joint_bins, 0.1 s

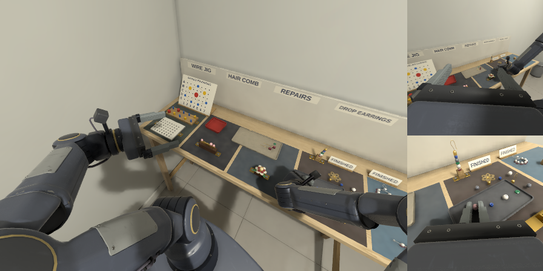R joints -20 60 12 107 54 -68 141, 568 -27 20, 86 -19 -47, -22 -98 0, 14. L joints 39 -40 -46 126 50 89 59, 183 367 320, 95 -30 -10, -32 -94 -12, 110. Torso joints 482. Base. Camera 27 58 646, 48 49 -73, 71 -70 0

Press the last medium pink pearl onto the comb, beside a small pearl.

128 128 128 128 128 128 128 51 128 128 128 128 128 128 128 255 128 128 128 128
